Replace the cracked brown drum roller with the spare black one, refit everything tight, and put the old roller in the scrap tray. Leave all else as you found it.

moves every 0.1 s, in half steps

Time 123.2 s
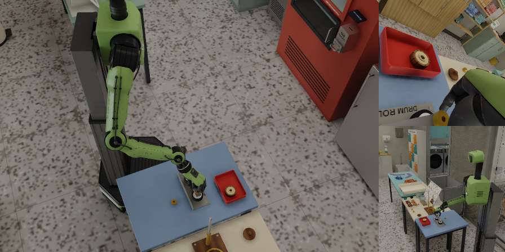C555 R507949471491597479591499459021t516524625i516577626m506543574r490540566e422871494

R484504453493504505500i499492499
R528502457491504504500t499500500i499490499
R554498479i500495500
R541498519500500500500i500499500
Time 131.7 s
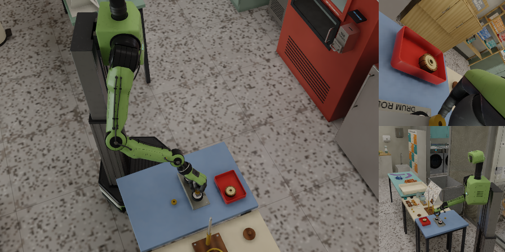C555 R510950470496595469598498479010t512530624i515565625m507543568r490540560e422871494

R499498496518536492500
R497498495518536494500t507519494i503480493m500500497r500501497
R497498495516536493500
R497498493516536491500m500500497r500501498
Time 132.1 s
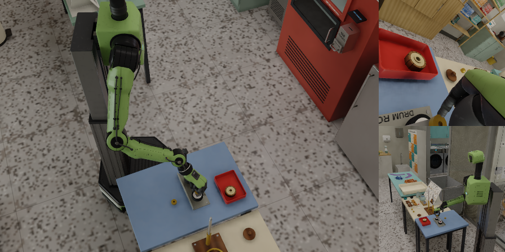C555 R510949470495598483589496455010t511530624i517565626m507543565r490541557e423871494

R497498495516536491500
R497500495516536491500t510519494m500501498r500501499
R498498498516538491500
R500498500516538491500
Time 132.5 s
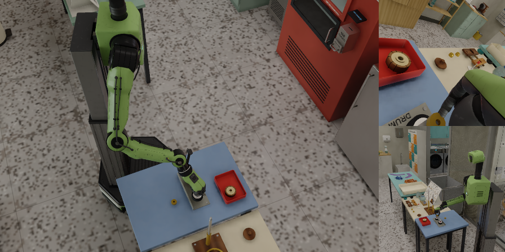C555 R509950469499600495574498433008t511531623i516565625m507544563r490542556e424871494

R500498500514536491500
R500498502514534491500
R500498502510526492500t512518495m500501500r500501500
hold
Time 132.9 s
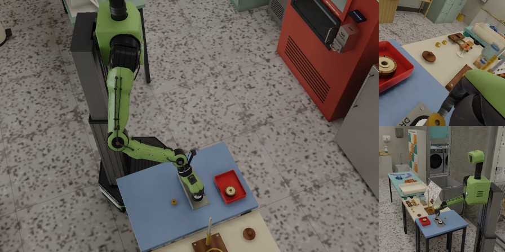C555 R509950469504600503559500419008t510532623i517564625m507545563r490543556e424872494

hold
Rt514517494
hold
Rt507509498i500490498
Rt499500500i500500501
Rt500499500i500501500
Rt501497500i501502499
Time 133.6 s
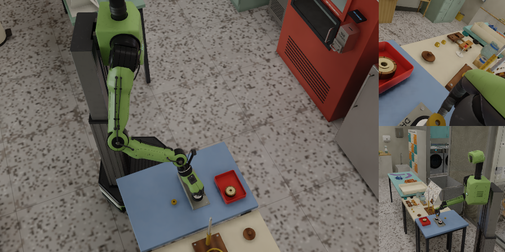C555 R509950469504600503559500419011t508530623i516567626m507545563r490543556e424872494

Rt501496500i500503499
Rt503492501i500506500m500499503r500499502
Rt504493501i499506500m500499506r500498506
Rt504495501i499502500r500497507
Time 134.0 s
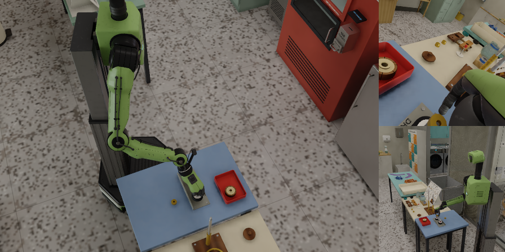C555 R509949470504600503559500419021t512522624i516573625m507544567r490542560e424872494

Rt503498500i499500500m500500506r500498506
Rm500500505r500499504
R500492500498494502500t501497500i499503500m500499505
R502480502493484503500t501497500i500503500r500500502
